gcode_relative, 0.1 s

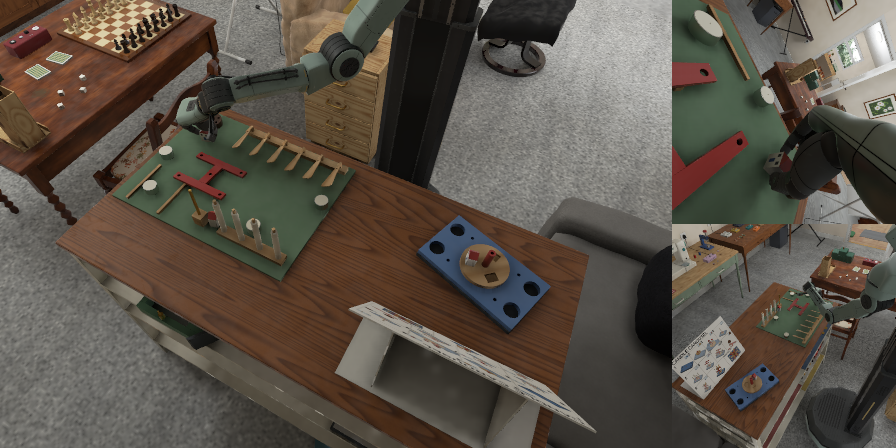R 470 -535 920, -37 -6 -93, 15 -99 0, 18, tips 19 30 149, 20 82 150, 8 53 89, -13 48 80. Base. Camera 1226 194 1851, -53 -20 -82, -38 92 2

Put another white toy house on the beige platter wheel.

G91 G1 X0.0 Y0.0 Z0.0 A0.0 B0.0 C0.0 S12.1
M100 (thumb) 0.1 1.9 0.0
M100 (index) 0.5 -3.7 0.1
